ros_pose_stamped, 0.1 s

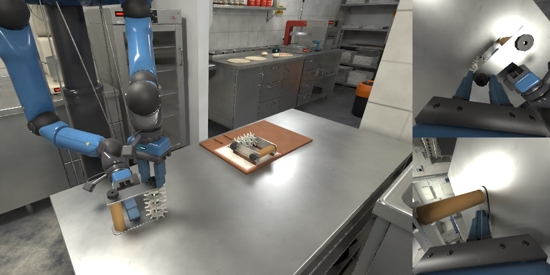R 573 -140 18, 84 -16 -52, -51 10 -86, 0. L 598 -83 125, 0 0 -100, -93 -37 0, 37. Base. Camera 1068 -338 509, -65 62 -45, 69 72 1
right_pose: {position: {x: 0.5730, y: -0.1403, z: 0.0179}, orientation: {x: -0.555, y: 0.671, z: -0.378, w: 0.313}}
right_gripper: {position: 0.0000}
left_pose: {position: {x: 0.5981, y: -0.0826, z: 0.1249}, orientation: {x: -0.826, y: 0.563, z: -0.001, w: 0.001}}
left_gripper: {position: 0.0373}
base: {forward: 0.0000, left: 0.0000, turn_left: 0.000}

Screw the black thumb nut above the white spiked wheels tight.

right_pose: {position: {x: 0.5731, y: -0.1406, z: 0.0059}, orientation: {x: -0.561, y: 0.676, z: -0.368, w: 0.305}}
right_gripper: {position: 0.0005}
left_pose: {position: {x: 0.5999, y: -0.0827, z: 0.1237}, orientation: {x: -0.852, y: 0.523, z: -0.001, w: 0.001}}
base: {forward: 0.0000, left: -0.0001, turn_left: 0.000}
